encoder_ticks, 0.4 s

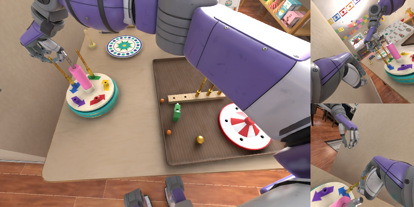R joints 118 -4 -84 53 96 -53 -21, 597 198 913, 3 8 -100, 30 95 9, 0, tips 19 35 106, 19 53 108, 6 45 64, -10 43 57. L joints 96 94 -80 108 149 -16 -67, 518 362 909, 43 -24 -87, -76 42 -50, 10, tips 15 -34 125, 21 -60 126, 4 -59 125, -12 -60 122. Torso joints 343. Base. Head -18 59. Camera 174 -21 1206, 48 -16 -86, -31 -95 0
3394,2007,1097,2652,3140,1448,1815,0,19,35,106,19,53,108,6,45,64,-10,43,57,3135,3122,1140,3274,3743,1867,1281,10,15,-34,125,21,-60,126,4,-59,125,-12,-60,122,343,0,0,2048,1841,2723

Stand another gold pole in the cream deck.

3391,2007,1096,2651,3138,1451,1813,0,18,39,104,20,49,105,6,45,64,-10,43,57,3135,3122,1140,3274,3743,1867,1281,10,15,-34,124,21,-60,126,4,-60,125,-12,-61,122,343,0,0,2048,1841,2723
